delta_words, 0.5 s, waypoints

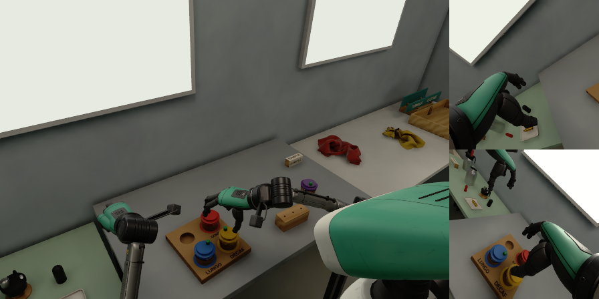R 8 653 642, -25 96 14, -86 -29 42, 80, tips 15 -1 124, 24 94 125, 6 94 126, -10 40 66, -21 39 60. L -258 641 589, -22 94 26, 59 34 -73, 80, tips 15 1 124, 24 -94 125, 7 -94 125, -10 -40 66, -22 -39 59. Base. Camera 852, 1 54 84, 100 -3 0

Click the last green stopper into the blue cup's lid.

R right 8 up 13 near 4 tipaway 1 tipleft 2 close 1t500500500i500500500m500500500r500500500l500500500 L right 0 open 1t500500500i500500500m500500500r500500500l501500500 B500500500
